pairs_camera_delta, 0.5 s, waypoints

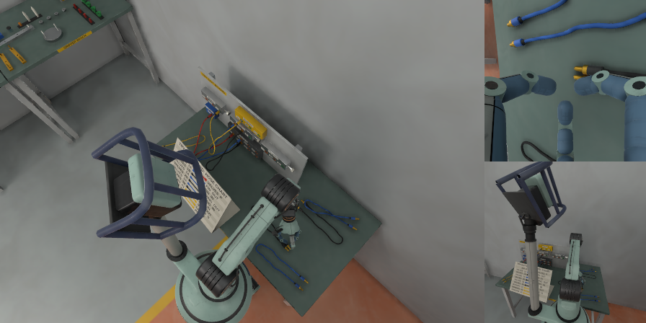R 232 398 1420, 11 89 44, -9 -43 90, 23, tips 0 -20 133, 17 10 133, -17 10 132. Base. Camera 2278, -2 -43 -90

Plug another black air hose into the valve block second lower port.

position x=-25 y=+12 z=+29 rotation rx=+3.7 ry=+4.6 rz=+10.5 grip=-1 thumb thumb_x=+0 thumb_y=+0 thumb_z=+0 index index_x=+0 index_y=+0 index_z=+0 middle middle_x=+0 middle_y=+0 middle_z=+0 | base forward=+0 left=+0 turn_left=+0.0
